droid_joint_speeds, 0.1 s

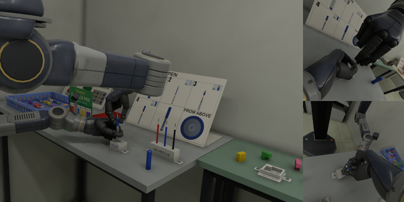R joints 3 84 -81 41 111 -96 -95, 524 9 972, 5 -7 -100, -71 70 -8, 4, tips 17 36 124, 25 56 126, 6 55 125, -10 43 56, -22 42 51. L joints 57 16 -74 89 76 -32 18, 527 -3 917, 11 -96 -26, -99 -11 0, 0, tips 17 -42 122, 18 -49 123, 6 -45 63, -10 -43 56, -22 -42 51. Torso joints 590. Base. Camera -84 -656 1248, 75 63 -22, 66 -75 8

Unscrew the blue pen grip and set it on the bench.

[0.65, -0.04, -0.12, 1.03, 0.03, 0.97, 1.48, 0.88, -0.005, -0.022, 0.000, 0.000, 0.021, 0.000, 0.000, 0.025, 0.001, 0.001, -0.006, 0.011, 0.000, 0.000, 0.000, 0.00, 0.00, 0.00, 0.01, -0.02, 0.00, 0.02, 1.00, 0.000, 0.000, 0.000, 0.000, 0.000, 0.000, 0.000, 0.000, 0.000, 0.000, 0.000, 0.000, 0.000, 0.000, 0.000, -0.002, 0.000, 0.000, 0.00]
